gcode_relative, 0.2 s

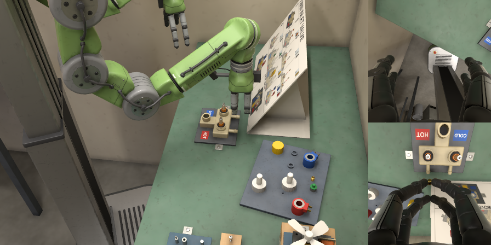R 452 -158 112, 0 -1 -100, 39 92 -1, 5, tips 18 -10 147, 18 11 147, -18 7 146, -18 -5 146. L 349 206 190, 0 0 -100, 0 -100 0, 126, tips 18 74 147, 18 -74 147, -18 -74 147, -18 74 147. Base. Camera 136 -987 908, 12 72 -69, 96 -25 -9

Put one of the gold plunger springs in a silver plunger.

T1 G91 G1 X-7.7 Y44.5 Z0.1 A0.0 B0.0 C0.0 S0.0
